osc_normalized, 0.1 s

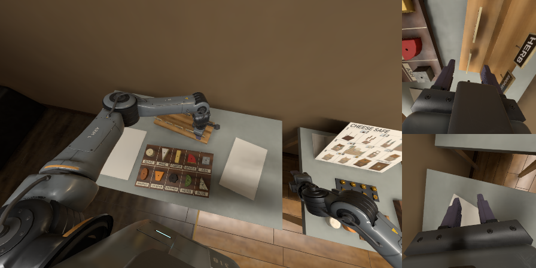R 408 -374 215, 49 -17 -86, -77 -54 -34, 36. L 494 133 99, 0 0 -100, 100 -1 0, 60. Base. Head 22 69. Camera 212 21 865, 34 13 -93, 37 -93 0

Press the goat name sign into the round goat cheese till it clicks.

[0.000, 0.000, 0.000, 0.000, 0.000, 0.000, 0.23, -0.002, -0.001, -0.034, 0.000, 0.000, 0.000, -0.27, 0.000, 0.000, 0.000, 0.000, 0.000]
